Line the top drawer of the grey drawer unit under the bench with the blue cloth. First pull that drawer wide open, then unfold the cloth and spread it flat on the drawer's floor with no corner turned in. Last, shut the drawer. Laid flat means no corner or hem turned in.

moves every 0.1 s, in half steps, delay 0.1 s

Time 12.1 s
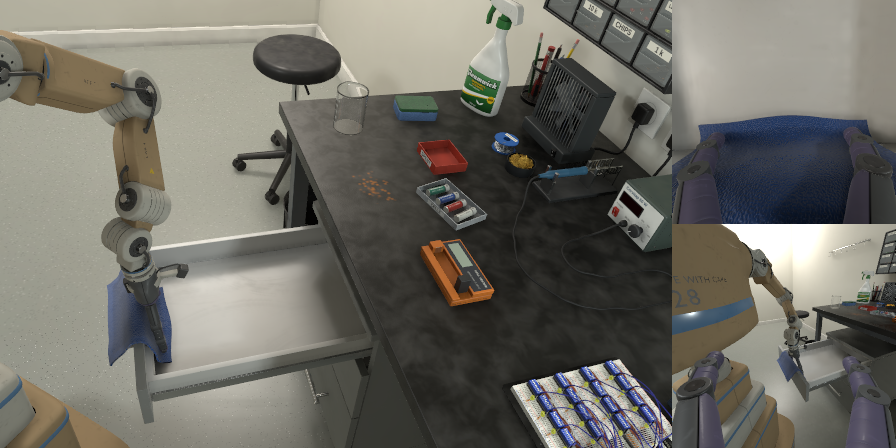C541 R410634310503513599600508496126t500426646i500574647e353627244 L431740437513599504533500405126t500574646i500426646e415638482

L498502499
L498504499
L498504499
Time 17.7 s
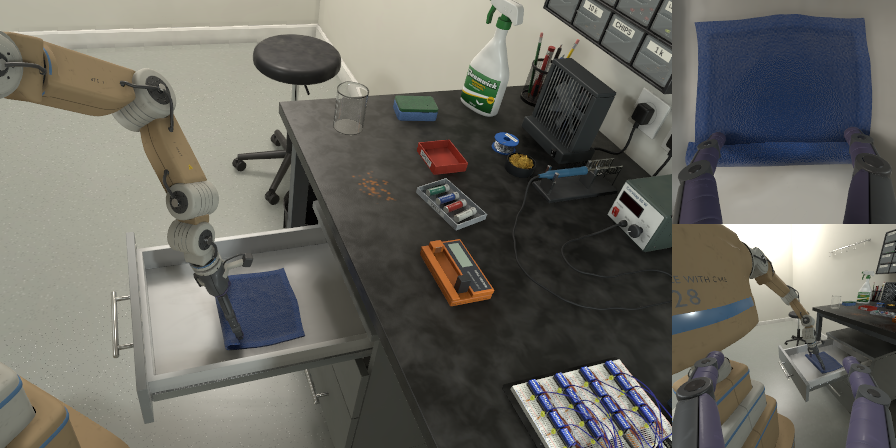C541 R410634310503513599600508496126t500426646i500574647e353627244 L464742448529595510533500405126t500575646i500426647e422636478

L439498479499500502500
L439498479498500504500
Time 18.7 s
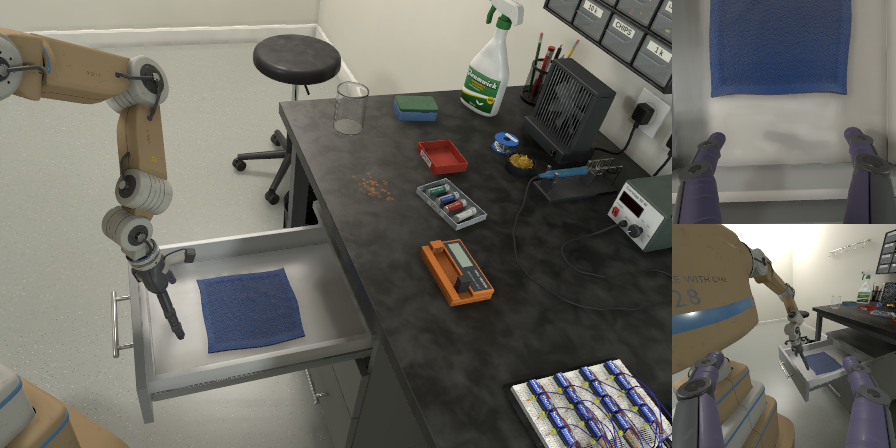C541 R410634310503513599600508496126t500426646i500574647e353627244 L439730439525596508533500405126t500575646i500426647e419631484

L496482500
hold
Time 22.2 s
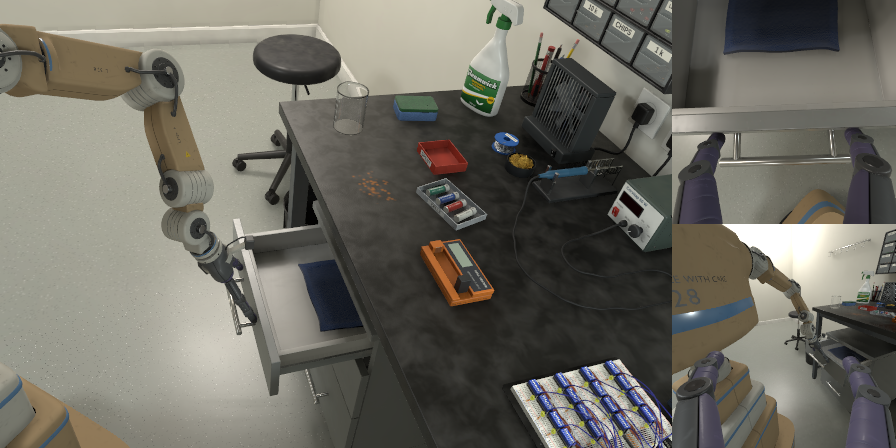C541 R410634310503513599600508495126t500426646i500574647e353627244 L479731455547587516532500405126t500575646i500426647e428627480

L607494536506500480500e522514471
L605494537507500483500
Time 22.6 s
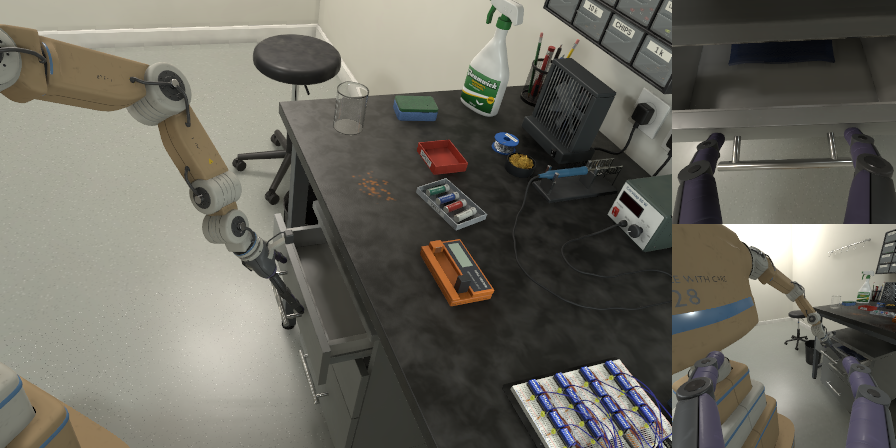C541 R410634310503513599600508495126t500426646i500574647e353627244 L503731463557580520532500405126t500575646i500426647e432631472

L576496527505500487500
L560496523503500490500
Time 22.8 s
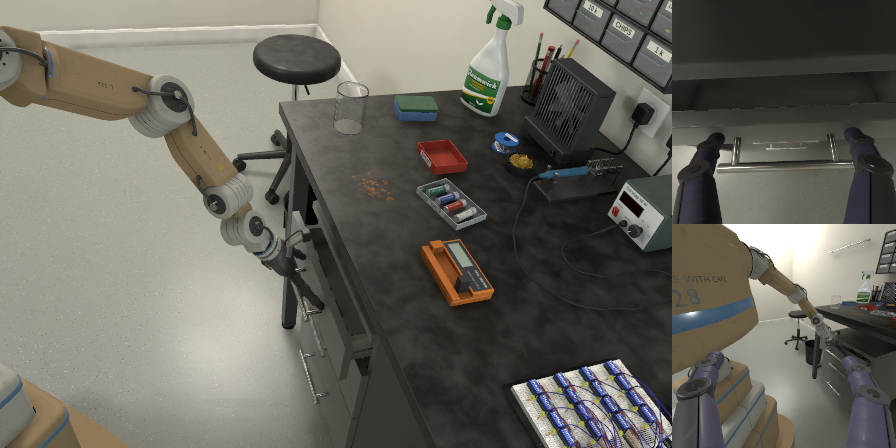C541 R410634310503513599600508495126t500426646i500574647e353627244 L512731466561576521532500405126t500575646i500426646e434634468

L544496516
L530496511502500496500
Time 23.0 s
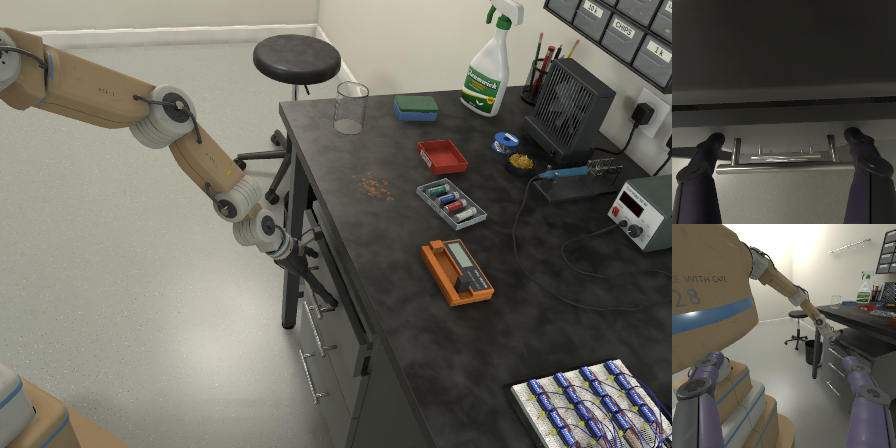C541 R410634310503513599600508495126t500426646i500574647e353627244 L517731468563575521532500405126t500575646i500426646e436636464

L520496506
L512496504
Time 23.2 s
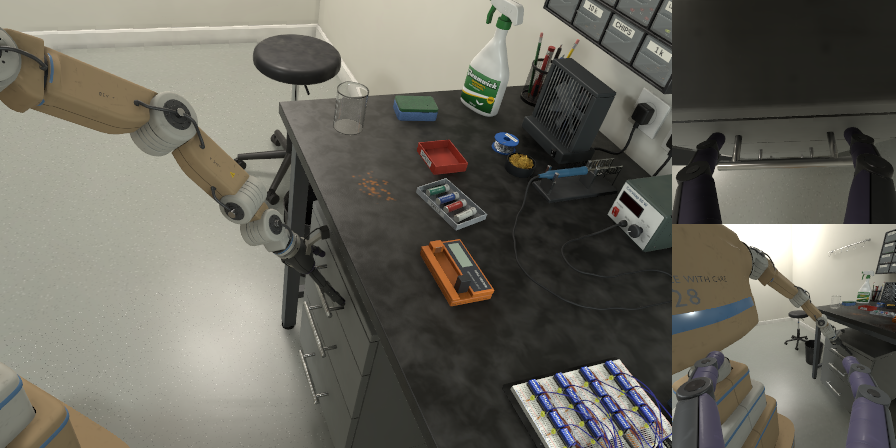C541 R410634310503513599600508495126t500426646i500574647e353627244 L520731468563574522532500405126t500574646i500426646e436637461

L505496503
hold
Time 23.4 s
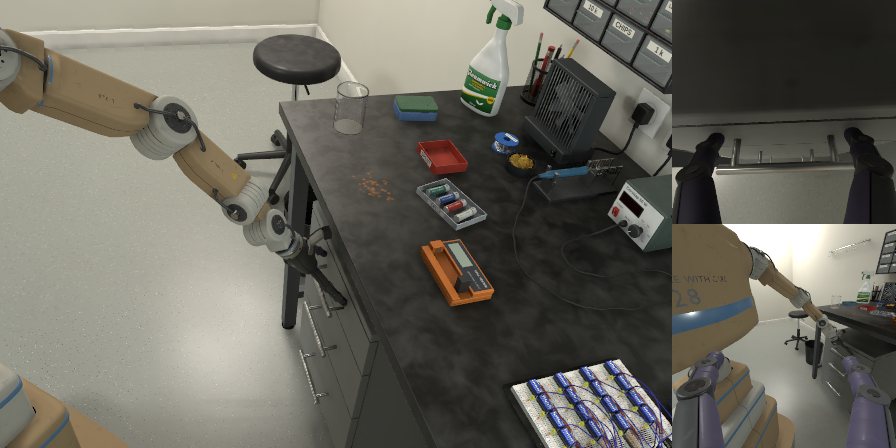C541 R410634310503513599600508496126t500426646i500574647e353627244 L520731468563575522532500405126t500575646i500426646e437638460

hold
L486490497499498502500
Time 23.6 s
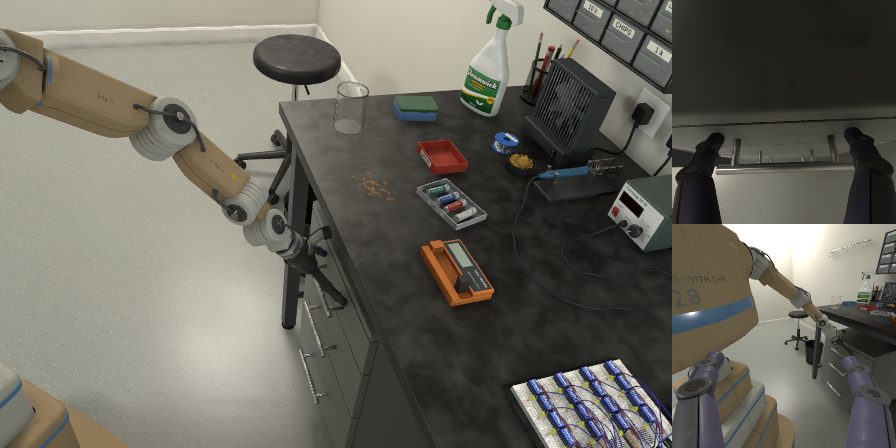C541 R410634310503513599600508496126t500426646i500574647e353627244 L520731468563575522532500405126t500575646i500426646e437638460

L463486489497498505500i500501501
L432480478494500511500
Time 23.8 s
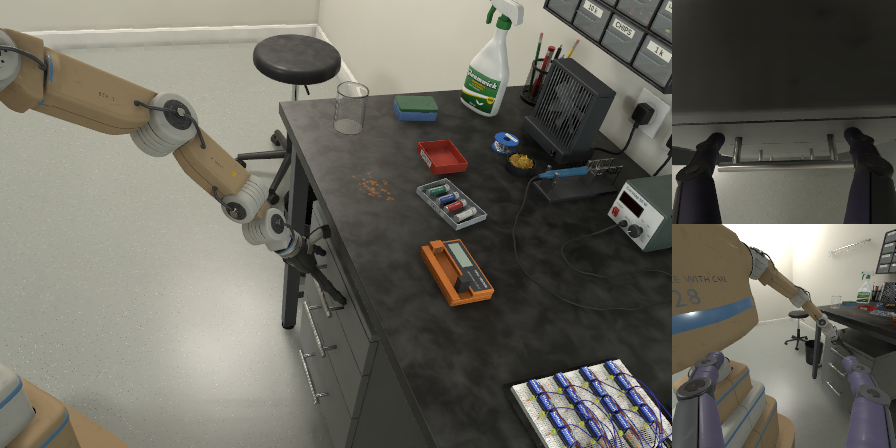C541 R410635310503513599600508496126t500426646i500574647e353627244 L517730467562576521533500406126t500574646i500426647e436635464

L416466471495502513500
L410456469496502516500
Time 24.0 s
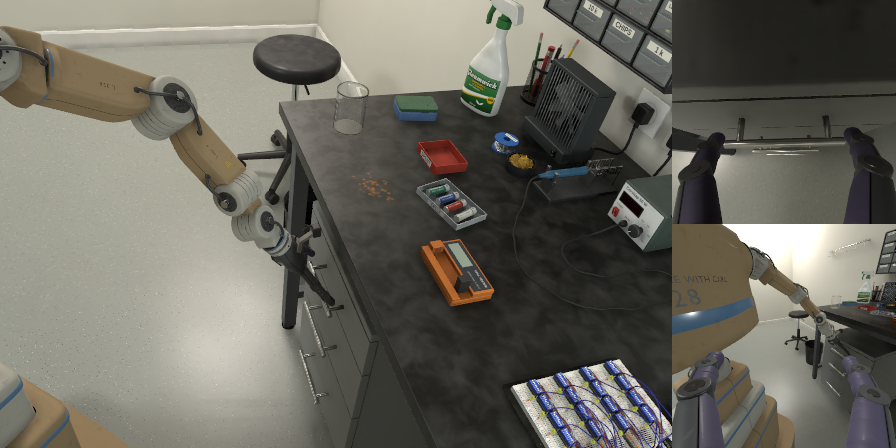C541 R410634310503513599600508496126t500426646i500574647e353627244 L508727464558579520532500405126t500574646i500426647e434630472

L410452469496500516500
L421456474495500513500
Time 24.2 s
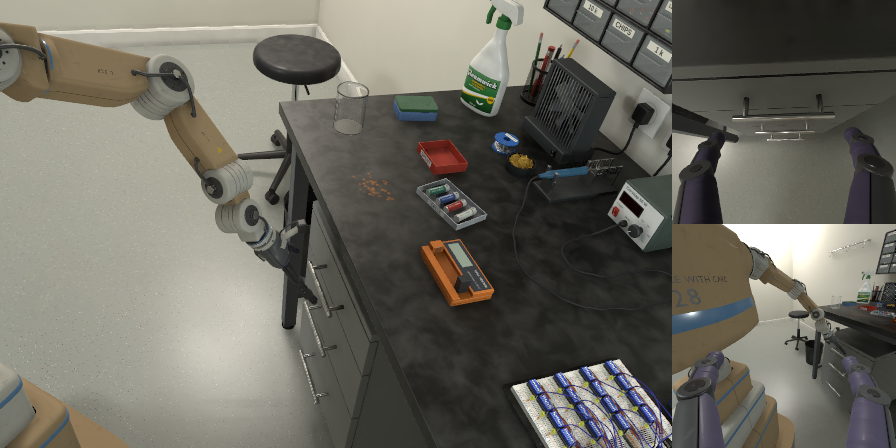C541 R410634310503513599600508496126t500426646i500574647e353627244 L499722461554582519532500405126t500574646i500426647e432624478

L434462479495500513500
L454472485497500510500
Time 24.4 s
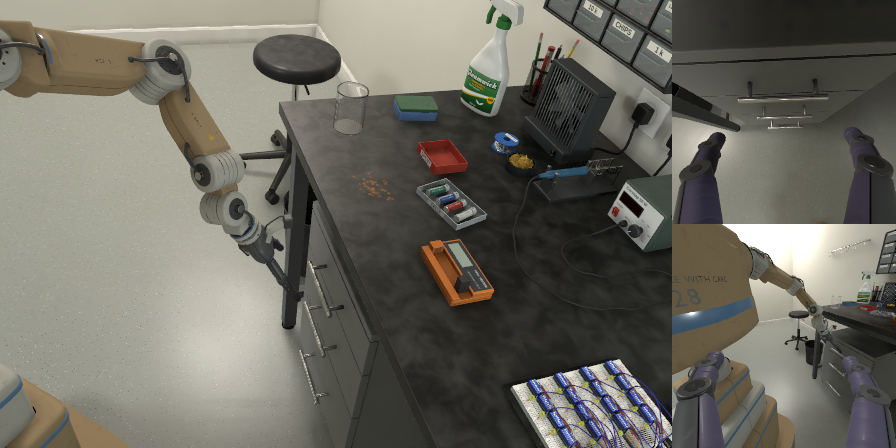C541 R410634310503513599600508496126t500426646i500574647e353627244 L492719459550585517532500405126t500574646i500426647e430620481

L467478489499500506500
L482488495498500504500
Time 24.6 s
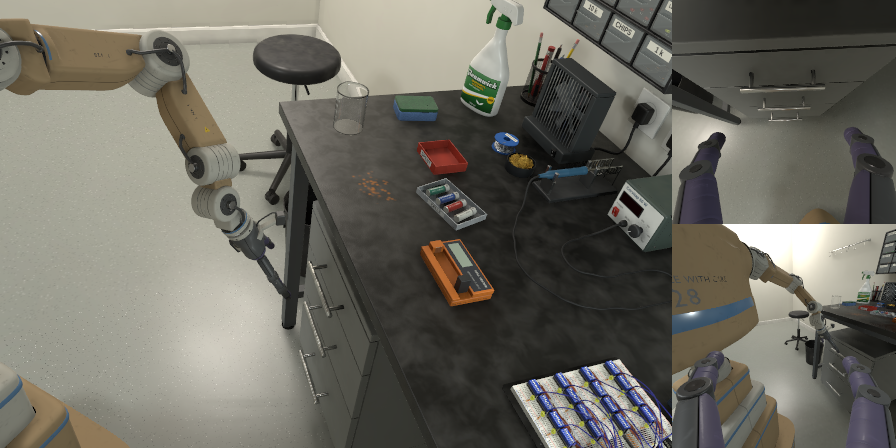C541 R410634310503513599600508496126t500426646i500574647e353627244 L488717458548586517532500405126t500574646i500426647e429618482

hold
hold
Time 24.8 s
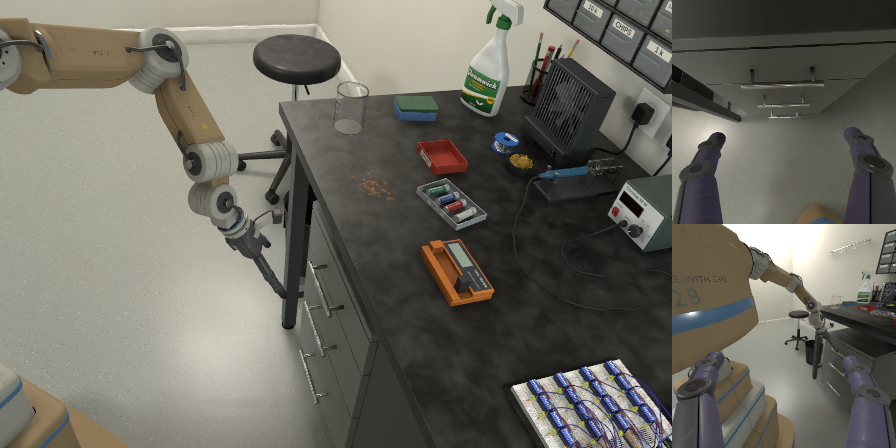C541 R410634310503513599600508496126t500426646i500574647e353627244 L488716457548586516532500405126t500574646i500426647e429618483

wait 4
L496496498
hold
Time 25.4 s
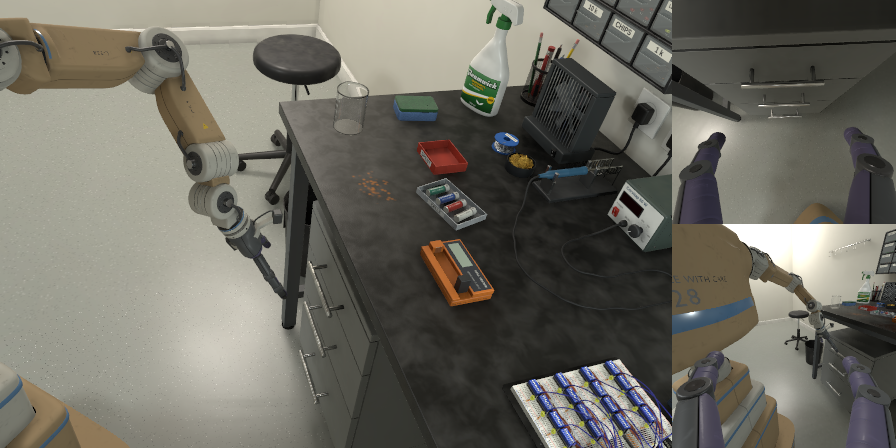C541 R410634310503513599600508496126t500426646i500574647e353627244 L488716457548586516532500405126t500574646i500426647e429618483

hold
hold
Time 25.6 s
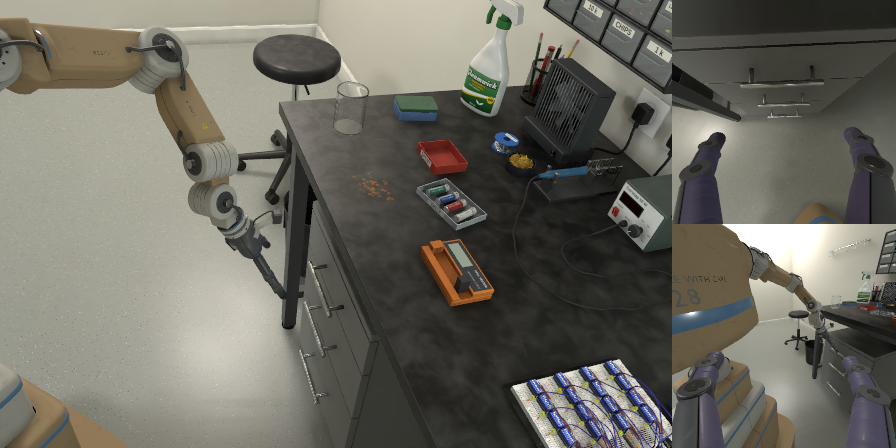C541 R410634310503513599600508496126t500426646i500574647e353627244 L488716457548586516532500405126t500574646i500426647e429618483

hold
hold
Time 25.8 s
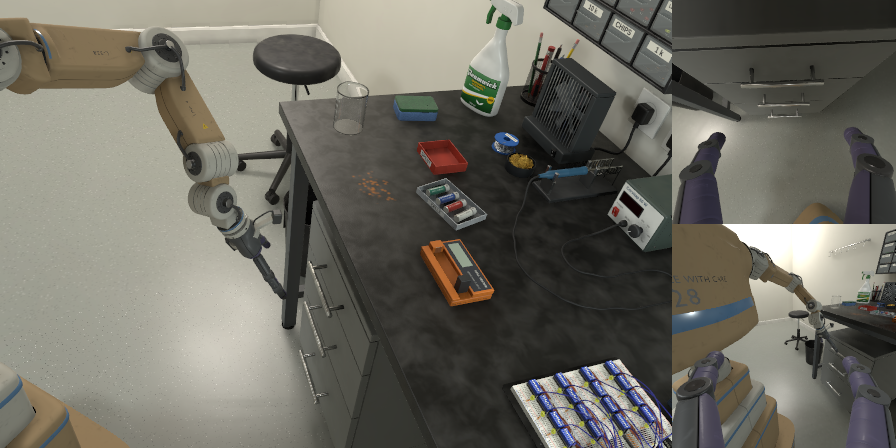C541 R410634310503513599600508496126t500426646i500574647e353627244 L488716457548586516532500405126t500574646i500426647e429618483

hold
hold
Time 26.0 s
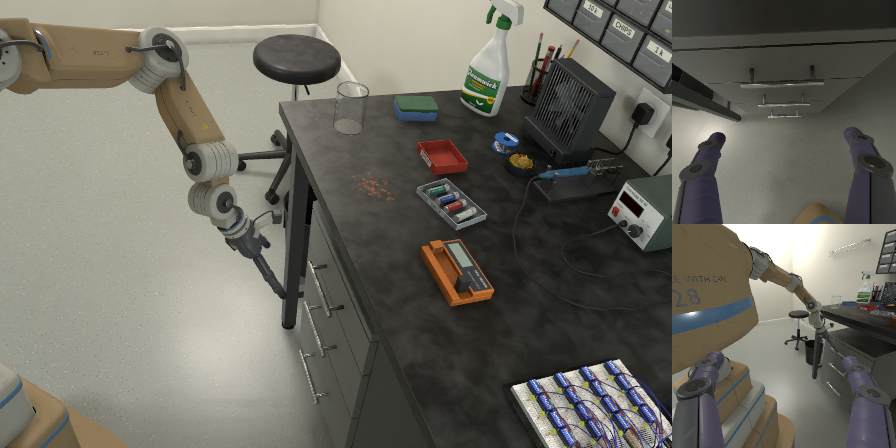C541 R410634310503513599600508496126t500426646i500574647e353627244 L488716457548586516532500405126t500574646i500426647e429618483

hold
hold
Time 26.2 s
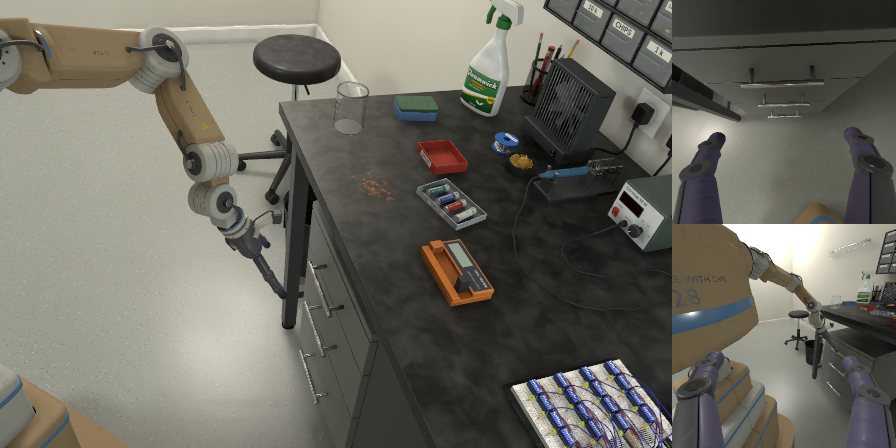C541 R410634310503513599600508496126t500426646i500574647e353627244 L488716457548586516532500405126t500574646i500426647e429618483

done
